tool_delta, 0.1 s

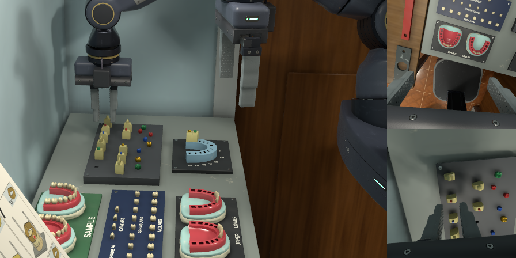R -164 519 1239, 0 100 0, 100 0 2, 23. L 73 306 868, 0 100 0, -19 0 98, 110. Base. Camera 580, 2 40 92, 100 -4 0

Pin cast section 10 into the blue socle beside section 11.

R500500509500500500500 L500500500 B500500500
